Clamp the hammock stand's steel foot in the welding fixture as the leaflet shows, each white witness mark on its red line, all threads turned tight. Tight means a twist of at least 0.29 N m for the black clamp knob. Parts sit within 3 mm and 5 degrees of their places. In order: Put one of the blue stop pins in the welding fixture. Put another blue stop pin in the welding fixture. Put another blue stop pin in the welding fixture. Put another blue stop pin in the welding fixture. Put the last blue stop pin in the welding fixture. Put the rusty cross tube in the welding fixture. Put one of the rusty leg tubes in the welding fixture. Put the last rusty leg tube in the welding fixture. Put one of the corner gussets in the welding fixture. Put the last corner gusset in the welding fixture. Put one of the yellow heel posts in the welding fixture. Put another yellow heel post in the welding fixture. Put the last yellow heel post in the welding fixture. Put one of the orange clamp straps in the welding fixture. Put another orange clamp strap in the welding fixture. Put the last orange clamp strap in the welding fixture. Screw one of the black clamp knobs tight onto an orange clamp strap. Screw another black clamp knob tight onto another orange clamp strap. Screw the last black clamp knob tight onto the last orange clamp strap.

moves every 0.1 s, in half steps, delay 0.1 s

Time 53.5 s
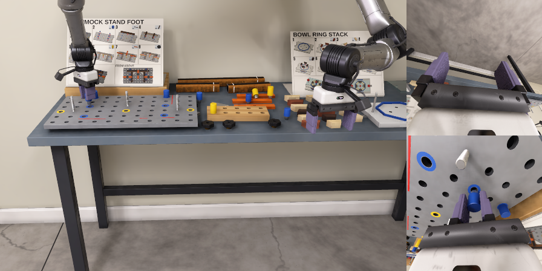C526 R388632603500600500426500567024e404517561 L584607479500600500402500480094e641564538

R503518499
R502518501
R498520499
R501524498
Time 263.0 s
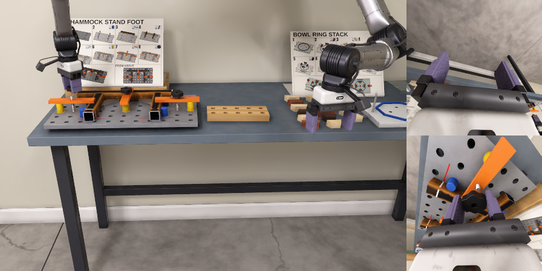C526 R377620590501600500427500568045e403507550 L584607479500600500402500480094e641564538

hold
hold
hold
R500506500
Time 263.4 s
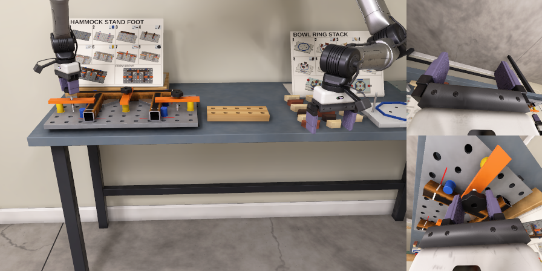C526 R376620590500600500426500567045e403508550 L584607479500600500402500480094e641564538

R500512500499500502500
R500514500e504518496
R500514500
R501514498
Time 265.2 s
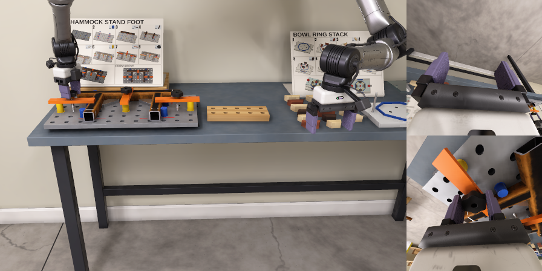C526 R376624590500600500540500592045e404512550 L584607479500600500402500480094e641564538

hold
R496502503
R480500517
R466500528500498500500
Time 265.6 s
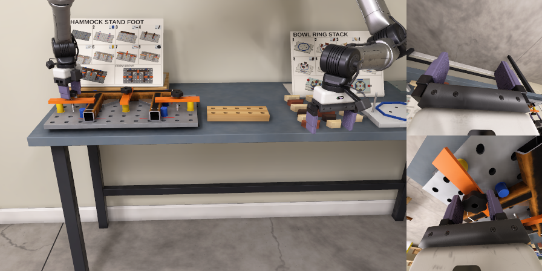C526 R375625591500600500540500592049e404514551 L585607479500600500402500480094e641564538

R470498507500492500500
R487498485500486500500
R534500468500484500500
R576500468500484500500
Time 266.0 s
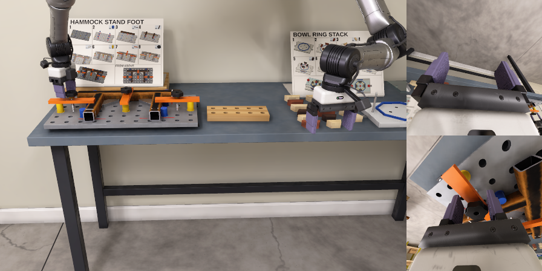C526 R371624591500600500533500594049e404513551 L584607479500600500402500480094e641564538

R567500486498484499500
R525502512498484499500
R463502526500484500500
R420500523500482500500
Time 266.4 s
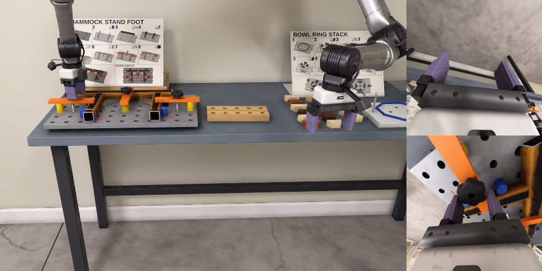C526 R381625590500600499521501598049e404512550 L585607479500600500402500480094e641564538

R436498504502482501500
R479498483502484501500
R540500477500484500500
R582500487500484500500
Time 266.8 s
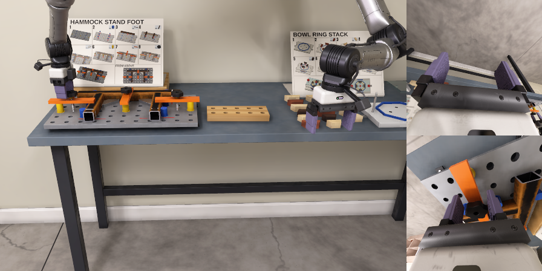C526 R371624590500600500508500600049e404513551 L584607479500600500402500480094e641564538

R567500504498484499500
R520502519498484499500
R456502516500484500500
R417500501500484500500
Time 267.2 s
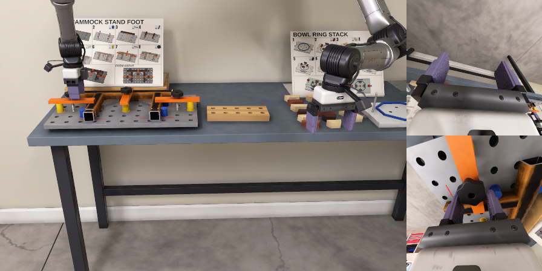C526 R381625591500600499496501600049e404512551 L585607479500600500402500480094e641564538

R435498488503484499500
R484496479502484501500
R544500488500484500500
R582502509500484500500
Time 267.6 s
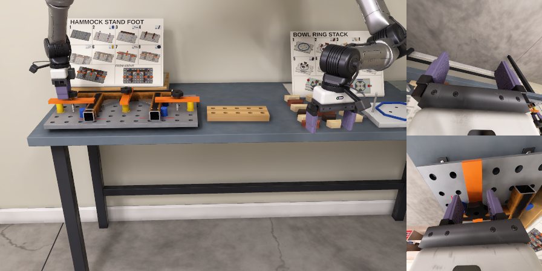C526 R372624589500600500483500599049e404512551 L584607479500600500402500480094e641564538

R564502520498484499500
R515502523498484499500
R454500506500482500500
R420498481502482501500
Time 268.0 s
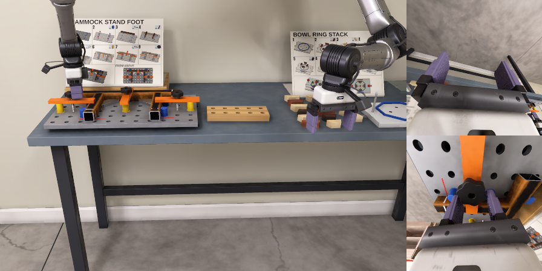C526 R380625592500600499471501596050e404513551 L585607479500600500402500480094e641564538

R441498471502484501500
R488498474502484501500
R544500502500484500500
R575500528500484500500
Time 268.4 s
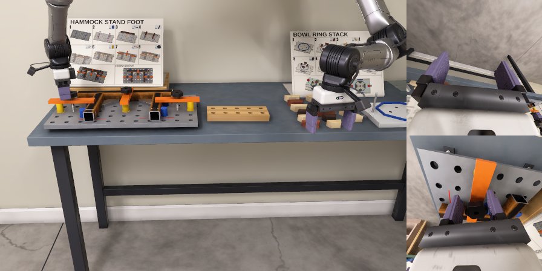C526 R372625588500600500458499591050e404512551 L584607479500600500402500480094e641564538

R557502537498484499500
R509502527498484499500
R456500494500484500500
R428500460500484500500
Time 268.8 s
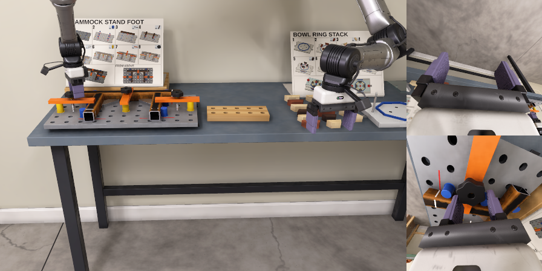C526 R380625593500600499447501585050e404513552 L585607479500600500402500480094e641564538

R448498456502484501500
R495496473502484501500
R543500512500484500500
R567502549500484500500
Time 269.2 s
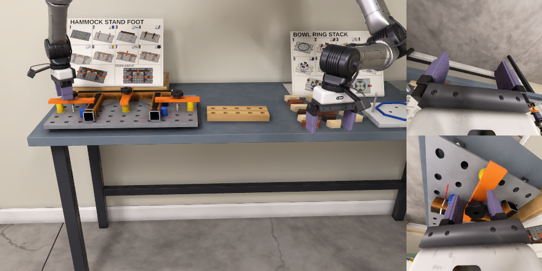C526 R373624587500600500437500577050e403511551 L584607479500600500402500480094e641564538

R549504551501484498500
R502504528500484500500
R458500481500484500500e503514495
R438498445500484500500
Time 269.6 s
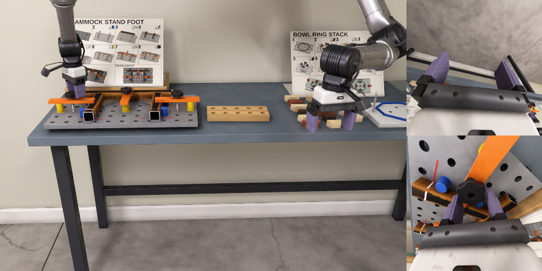C526 R379625594500600500428500569050e404514552 L585607479500600500402500480094e641564538

R459496444501484503500
R503496472501484503500
R539500524500484500500
R553502564500484500500
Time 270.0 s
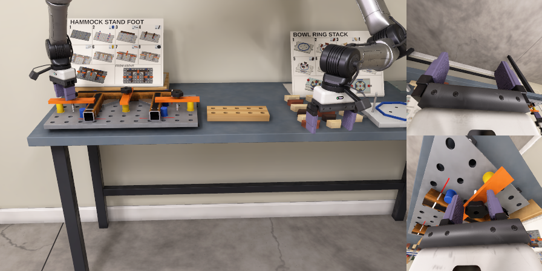C526 R374625586499600500419499559050e404511550 L584607479500600500402500480094e641564538

R534504562501484498500
R495504529501484498500
R463500471498484499500
R456498431500484500500
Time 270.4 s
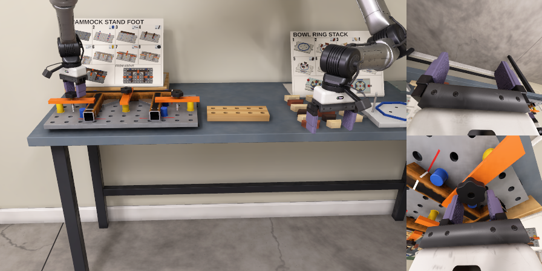C526 R378625595500600500413500549050e404514552 L585607479500600500402500480094e641564538

R474496436501484503500
R507496472501484503500
R532500534500484500500
R535502573500484500500
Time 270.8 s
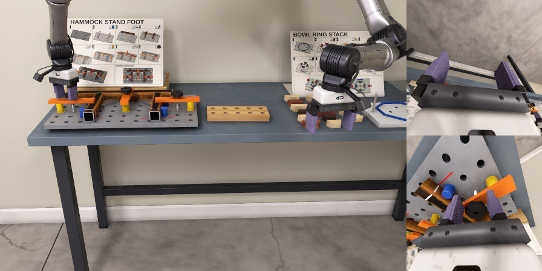C526 R374625585499600500408499539049e404511550 L584607479500600500402500480094e641564538

R517502569501484498500
R487502527501484498500
R471500463500482500500
R475500421500484500500
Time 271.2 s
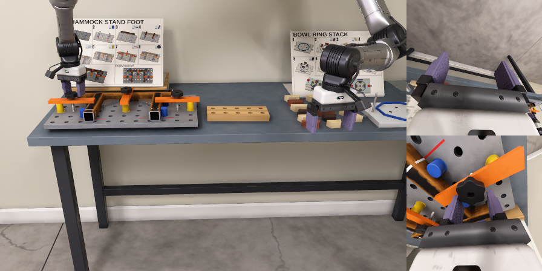C526 R377625595501600500403501525050e404514552 L585607479500600500402500480094e641564538

R491498428499484502500
R514496476499484502500
R523500543500484500500
R516502581500484500500
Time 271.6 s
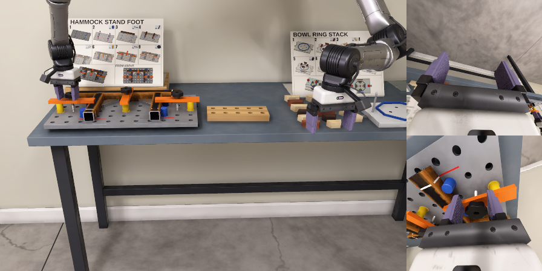C526 R376625585500600500401500512049e403511550 L584607479500600500402500480094e641564538

R499504569501484498500
R482502527501484498500
R487500480500484500500
R502498459499484502500
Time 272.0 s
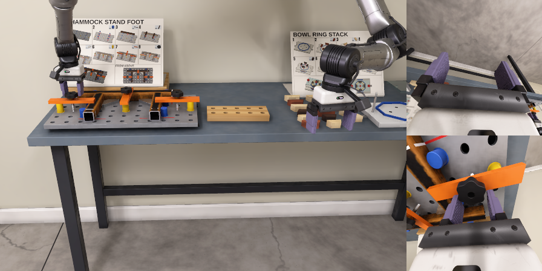C526 R376625596500600500400500501049e404516553 L585607479500600500402500480094e641564538

R504498464
R503500486500498500500
hold
hold
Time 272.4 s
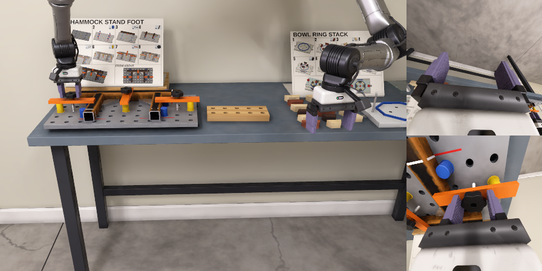C526 R376625590500600500400500494049e404513551 L584607479500600500402500480094e641564538

R500500500500500500460
R500500500500500500460
R500500500500500500460
hold
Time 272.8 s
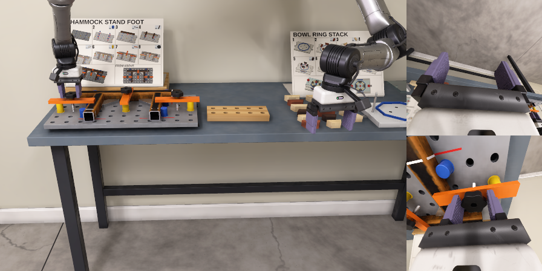C526 R376625590500600500400500494049e404513551 L584607479500600500402500480094e641564538

R500500500500500500460
R500500500500500500490
R500500500500508500490
R500500500500546500490
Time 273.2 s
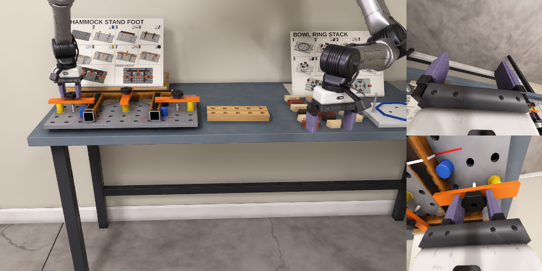C526 R376625590500600500400500495045e404513551 L584607479500600500402500480094e641564538

R500500500500586500500
R500500500500606500500
R500500500500602500500
R500500500500564500500
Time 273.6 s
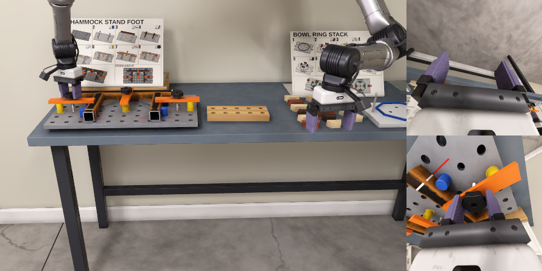C526 R376625590500600500416500554045e404513551 L584607479500600500402500480094e641564538

R500500500500524500500
hold
hold
R500500500500546500500
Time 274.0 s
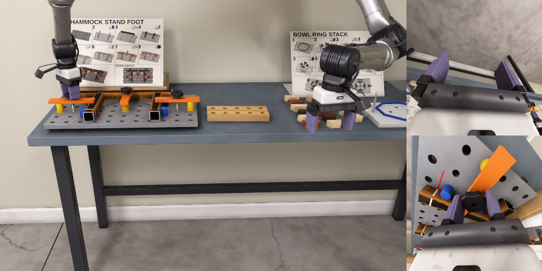C526 R376625590500600500428500569045e404513551 L584607479500600500402500480094e641564538

R500500500500590500500e502502496
R500500500500608500500
R500500500500602500500
R500500500500566500500
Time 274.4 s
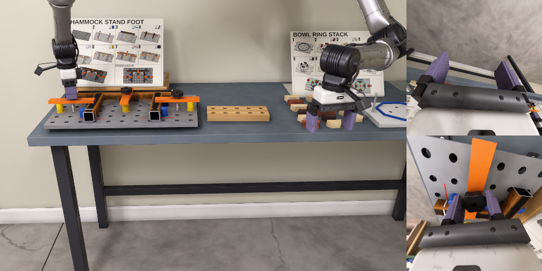C526 R376625590500600500481500598045e404513551 L584607479500600500402500480094e641564538

hold
R500500500500508500500
hold
R500500500500506500511
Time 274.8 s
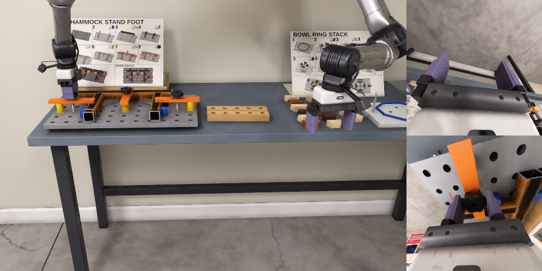C526 R376625590500600500499500600045e404513551 L584607479500600500402500480094e641564538

hold
R500500500500504500500
hold
hold
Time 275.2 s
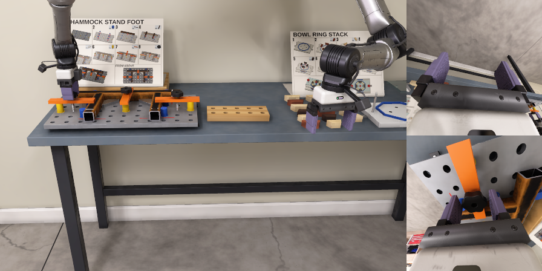C526 R376625590500600500500500600056e404513551 L584607479500600500402500480094e641564538

hold
R497500501500496500500
R497500501500464500500
R499500502500430500500
R500500500500414500500
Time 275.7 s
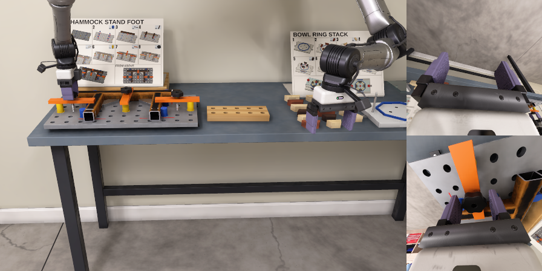C526 R376625591500600500483500598056e404513551 L584607479500600500402500480094e641564538

R498500499500412500500
R498500499500410500500
R500500500500410500500
R502500501500412500500e502504492
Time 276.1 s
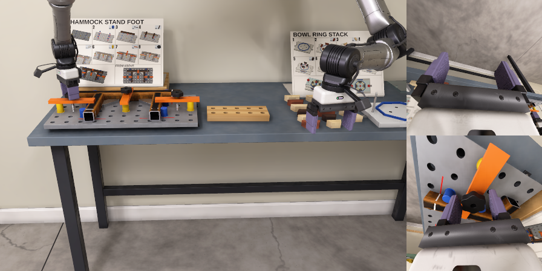C526 R376625590500600500425500567056e404513552 L584607479500600500402500480094e641564538

R500498500500412500500
R501500498500410500500
R499498502500418500500
R500500500500448500500
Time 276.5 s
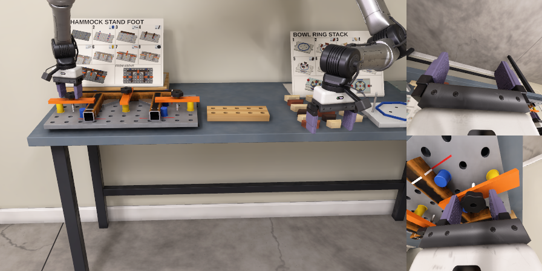C526 R376625590500600500401500515056e404513551 L585607479500600500402500480094e641564538

hold
hold
R500500500500500500460
R500500500500500500460
R500500500500502500460
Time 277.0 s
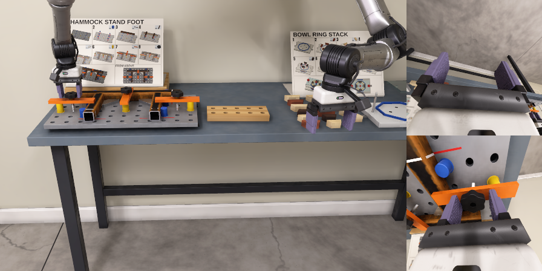C526 R376625590500600500400500491056e404513551 L584607479500600500402500480094e641564538

hold
R500500500500500500460
R496500500500500500490
R497500501500506500490
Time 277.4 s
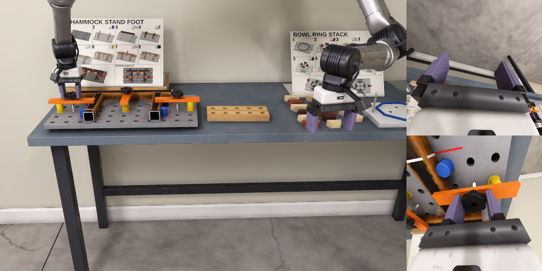C526 R376625590500600500400500492044e404513551 L585607479500600500402500480094e641564538

R497500501500540500490
R496500500500580500500
R496500498499602502500
R496500496500606500500
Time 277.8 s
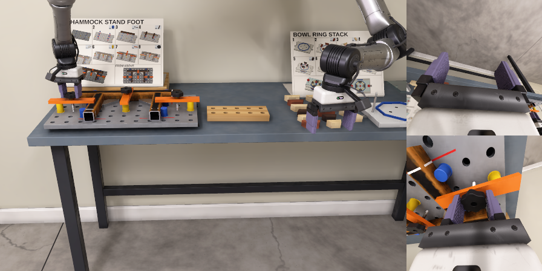C526 R376625591500600500404500529045e404513551 L585607479500600500402500480094e641564538

R495498497500606500490
R495498497499606502490
R496498503500608500490
R500500504500606500490
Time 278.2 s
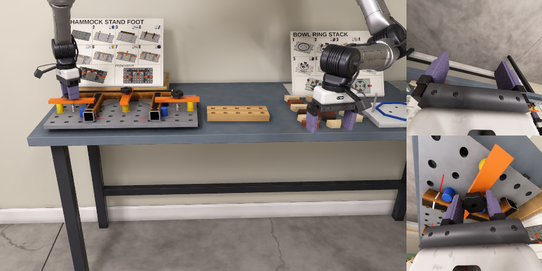C526 R376625590500600500441500581046e404513551 L585607479500600500402500480094e641564538

R499500502500604500490
R499500502500600500490
R499500502500564500490
R502500501500524500490
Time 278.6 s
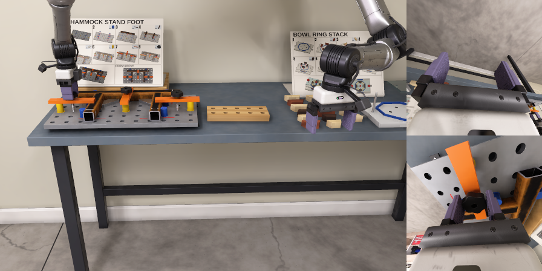C526 R376625590500600500516500599045e404513551 L584607479500600500402500480094e641564538

R502500501500508500490
R502500501500506500490
hold
hold
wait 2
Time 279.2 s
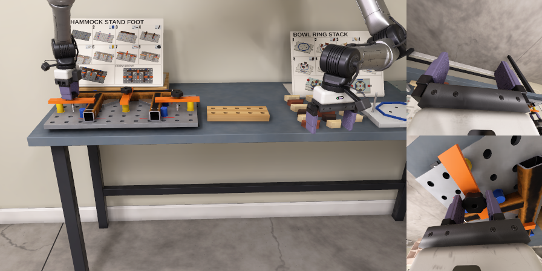C526 R376625590499600500520500598044e404513551 L584607479500600500402500480094e641564538

hold
R502500501500504500511
hold
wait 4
R498484499
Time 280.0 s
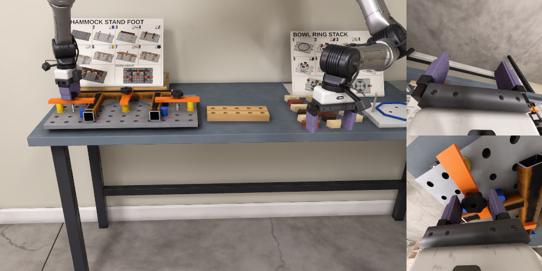C526 R376625591500600500521500598055e404513551 L584607479500600500402500480094e641564538

R498460499
R499432497
R499408497
R500398487499498497500
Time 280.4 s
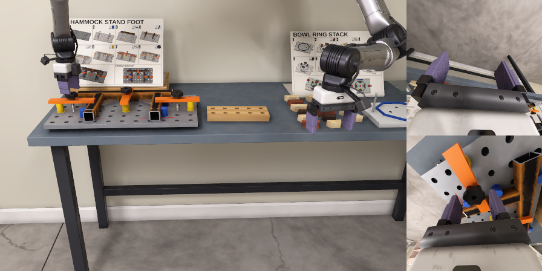C526 R376615590499600500522500598055e402500549 L585607479500600500402500480094e641564538

R503402468499494497500
R505420440500492500500e505390498
R507444414500488500500
R505466400501484498500
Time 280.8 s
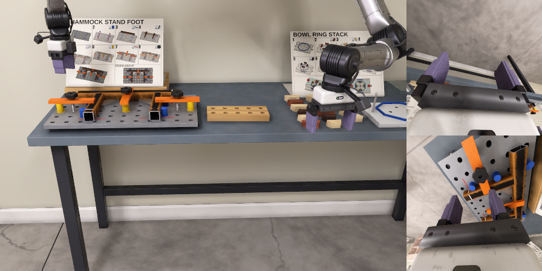C526 R376597583499600500518500598055e402482548 L584607479500600500402500480094e641564538

R506484394501484498500
R507492392500484500500
R508494390498484499500
R507492392498484499500
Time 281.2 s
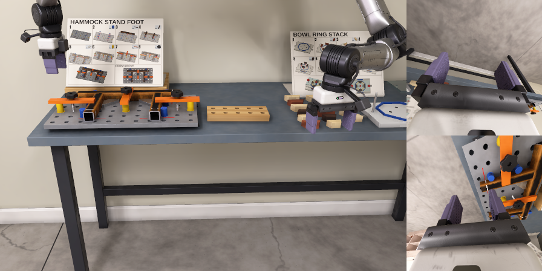C526 R377592558500600500505500600055e406470541 L584607479500600500402500480094e641564538

R506492394500484500500e523492435
R507494405500486500500e526498430
R507498428500490500500e522504442
R503498457498494499500e514502467
